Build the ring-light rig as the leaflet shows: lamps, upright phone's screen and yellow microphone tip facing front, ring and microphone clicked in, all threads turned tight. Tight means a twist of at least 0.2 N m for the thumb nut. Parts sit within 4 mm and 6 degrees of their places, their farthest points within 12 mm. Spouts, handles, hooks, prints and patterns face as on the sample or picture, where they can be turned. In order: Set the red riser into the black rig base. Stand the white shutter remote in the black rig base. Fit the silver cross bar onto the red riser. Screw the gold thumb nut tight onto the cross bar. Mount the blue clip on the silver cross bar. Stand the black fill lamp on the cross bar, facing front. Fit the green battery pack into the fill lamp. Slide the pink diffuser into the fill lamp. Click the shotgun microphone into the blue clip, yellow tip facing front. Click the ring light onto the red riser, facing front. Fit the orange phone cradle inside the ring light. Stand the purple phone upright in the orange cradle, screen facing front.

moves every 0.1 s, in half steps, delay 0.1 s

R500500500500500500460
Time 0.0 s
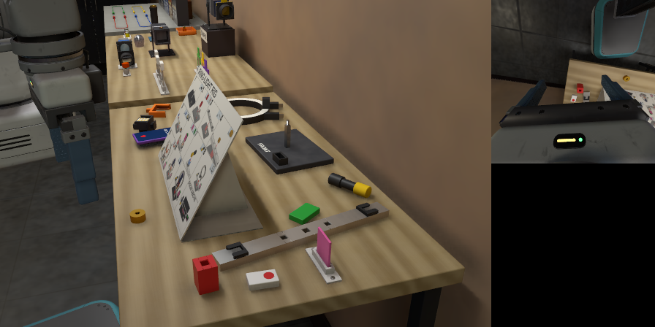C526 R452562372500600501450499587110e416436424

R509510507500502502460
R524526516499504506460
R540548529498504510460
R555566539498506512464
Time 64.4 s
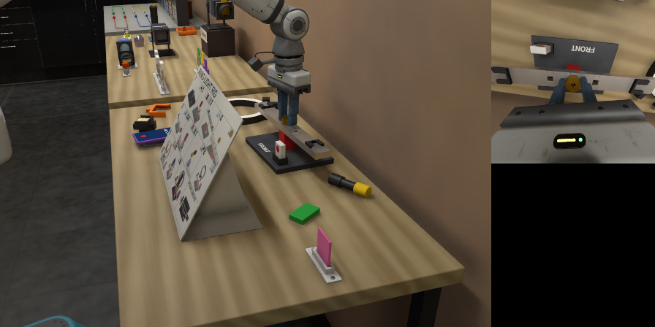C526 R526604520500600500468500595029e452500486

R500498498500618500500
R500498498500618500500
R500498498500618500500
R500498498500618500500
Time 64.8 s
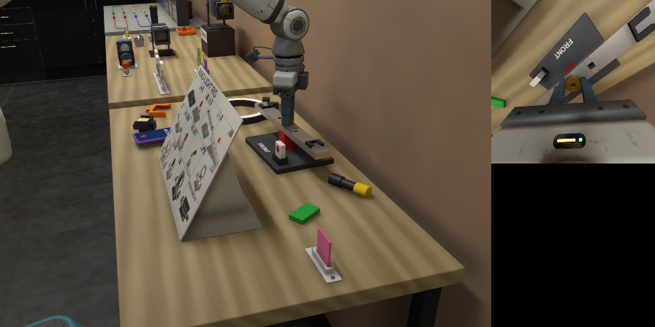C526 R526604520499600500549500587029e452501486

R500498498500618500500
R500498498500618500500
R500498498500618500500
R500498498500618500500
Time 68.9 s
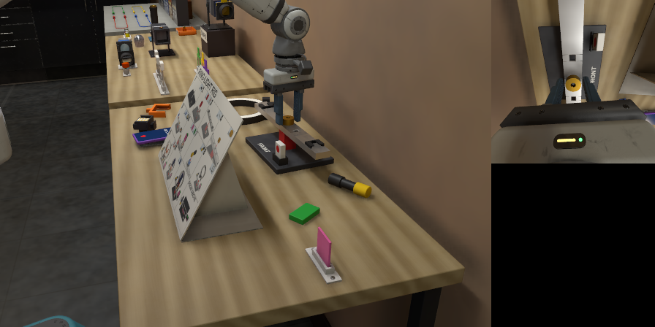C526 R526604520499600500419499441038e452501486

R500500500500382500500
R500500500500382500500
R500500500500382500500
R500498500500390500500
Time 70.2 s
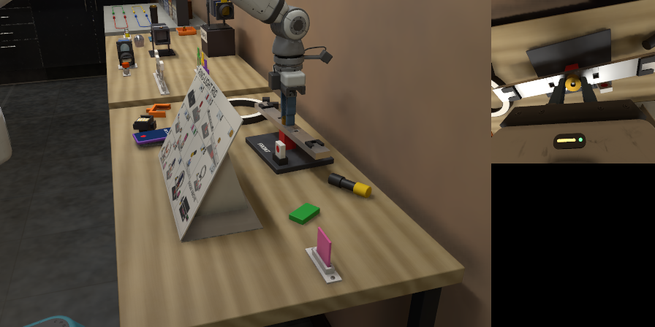C526 R526604520499600500521500402029e452501486

R500500498500508500500
R500500498500548500500
R500500498500590500500
R500500498500612500500
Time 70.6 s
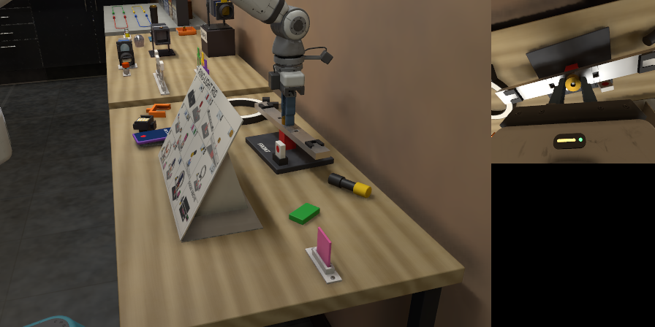C526 R526604520499600500500500400029e452501486

R500500498500618500500
R500498498500618500500
R500498498500618500500
R500498498500618500500
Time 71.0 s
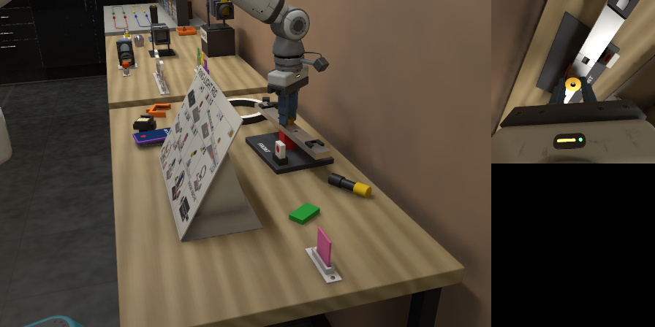C526 R526604520499600500427500432029e452501486

R500498498500618500500
R500498498500618500500
R500498498500620500500
R500498498500620500500
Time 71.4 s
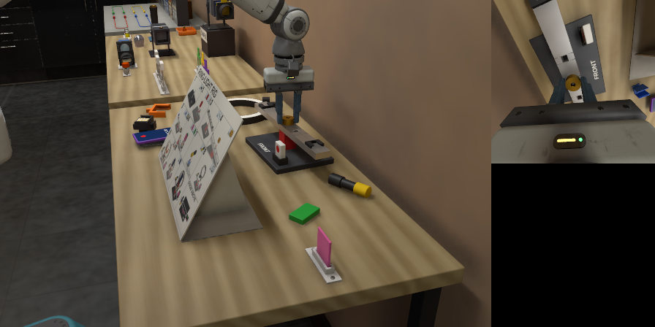C526 R526604520499600500400499509029e452501486

R500498498500618500500
R500498498500618500500
R500498498500618500500
R500498498500618500500
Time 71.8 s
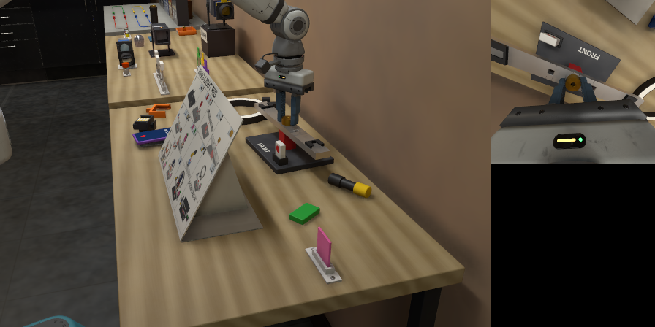C526 R526604520500600500440500580029e452501486

R500498498500618500500
R500498498500620500500
R500498498500620500500
R500498498500618500500
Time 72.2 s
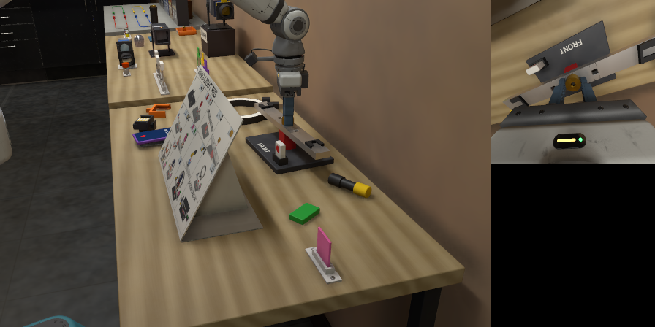C526 R526605520499600500520500598029e452501486

R500498498500618500500
R500498498500618500500
R500498498500618500500
R500498498500618500500
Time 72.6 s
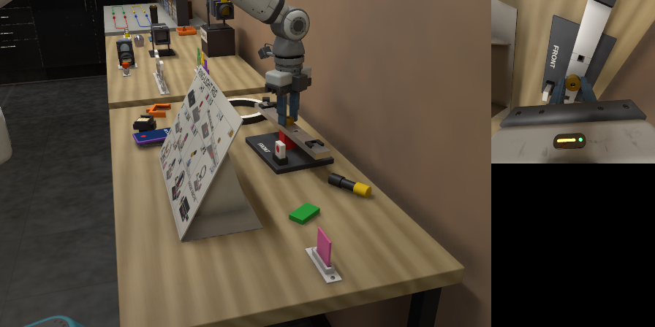C526 R526605520499600500586501551029e452501486

R500498498500620500500
R500498498500620500500
R500498498500618500500
R500498498500618500500
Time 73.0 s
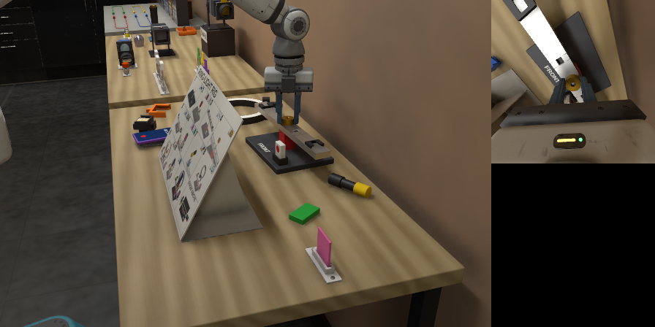C526 R526605520499600500595501470029e452501486

R500498498500612500500
R500498498500572500500
R500498498500530500500
hold
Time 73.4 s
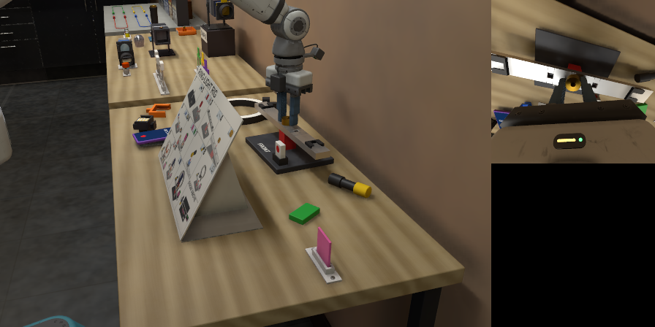C526 R526605520499600500560501420029e452501486

hold
R500498498500500500510
R500498498500500500509
hold
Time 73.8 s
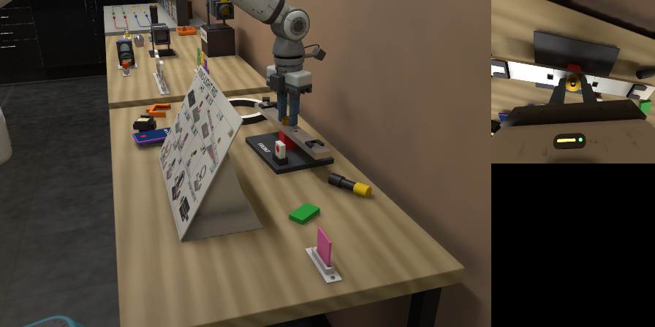C526 R526605520499600500559501419033e452501486

R500498500
R500498502500492500500
R500498500500452500500
R500500500500410500500
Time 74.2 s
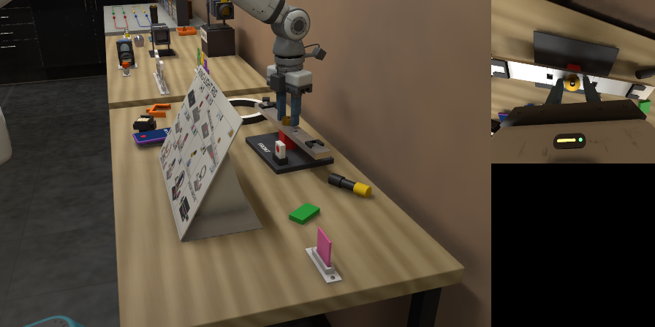C526 R526604520499600500563501422038e452501486

R500500500500388500500
R500500500500382500500
R498498500500382500500
R498498500500382500500
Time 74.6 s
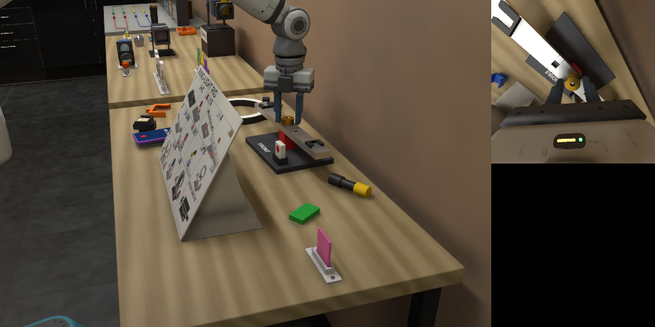C526 R526604520499600500599501490038e452501486

R500500500500382500500
R500500500500382500500
R500500500500382500500
R500498500500382500500
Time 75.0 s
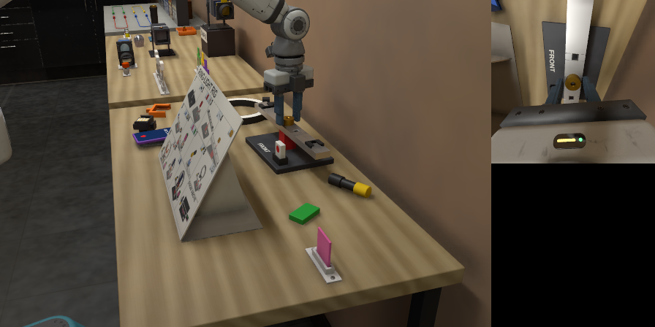C526 R526604520500600500574501567038e452501486

R500500500500382500500
R500500500500382500500
R498500500500382500500
R498498500500382500500
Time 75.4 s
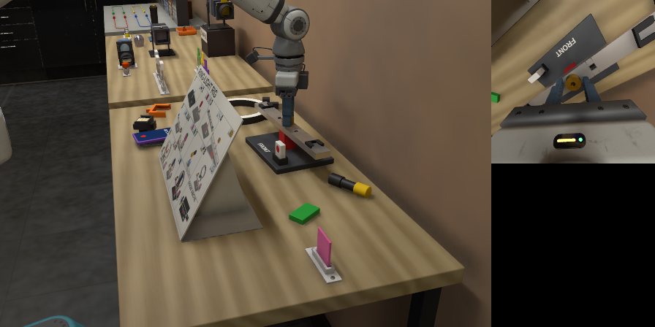C526 R526604520500600500500500600038e452501486

R500498500500384500500
R500498500500384500500
R500500500500382500500
R500500500500382500500
